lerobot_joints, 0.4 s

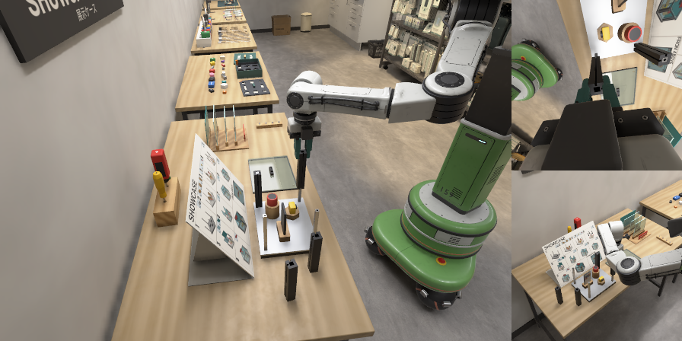R joints -37 74 93 87 -74 -87 -121, 820 -91 233, 0 0 -100, 94 -35 0, 24. Torso joints 588. Base. Camera 1289 566 768, -33 -73 -60, -90 44 -4
{"j1.pos": -36.7, "j2.pos": 74.1, "j3.pos": 92.6, "j4.pos": 87.4, "j5.pos": -74.1, "j6.pos": -86.9, "j7.pos": -121.3, "grip.pos": 25, "t1.pos": 587.9, "forward.pos": 0.0, "left.pos": 0.0, "turn_left.pos": 0.0}

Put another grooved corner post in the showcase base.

{"j1.pos": -36.1, "j2.pos": 70.5, "j3.pos": 96.1, "j4.pos": 83.8, "j5.pos": -70.9, "j6.pos": -82.3, "j7.pos": -119.8, "grip.pos": 1, "t1.pos": 588.7, "forward.pos": -0.2, "left.pos": 0.2, "turn_left.pos": 0.0}
